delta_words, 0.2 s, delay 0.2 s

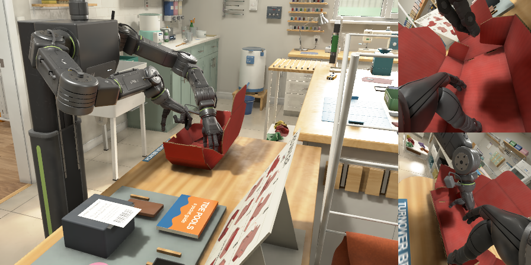R -76 423 1209, -1 100 0, 96 1 28, 70, tips 13 -2 104, 20 81 105, 5 80 105, -8 34 56, -18 33 50. L 45 522 1254, 0 100 -1, -33 1 95, 71, tips 13 3 104, 19 -80 106, 5 -81 104, -8 -34 55, -18 -33 49. Base. Camera 535, 1 34 94, 100 -2 0

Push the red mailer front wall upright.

R right 24 down 88 away 4 tipaway 0 open 1t500500500i500500500m500501500r500500500l500500499 L down 17 away 3 tipaway 1 close 3t500498501i500500500m500502501r500500500l500500500 B500500500
